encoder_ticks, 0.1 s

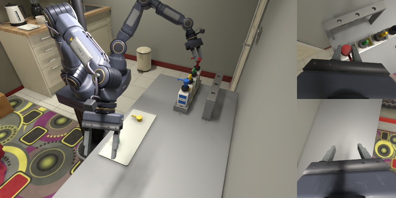R joints -9 22 -37 85 -44 49 69, 496 -537 266, 19 -59 -78, -95 -32 0, 72. L joints 33 24 20 87 1 40 -51, 583 337 220, 53 -28 -80, -47 -88 0, 32. Torso joints 527. Base. Camera 766 -763 722, -35 71 -62, 90 44 0
1946,2293,1629,3012,1545,2600,2834,72,2423,2318,2273,3035,2061,2499,1464,32,527,0,0,2048

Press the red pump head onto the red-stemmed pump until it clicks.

1945,2293,1629,3012,1545,2601,2834,72,2429,2326,2273,3047,2062,2481,1455,0,527,0,0,2048
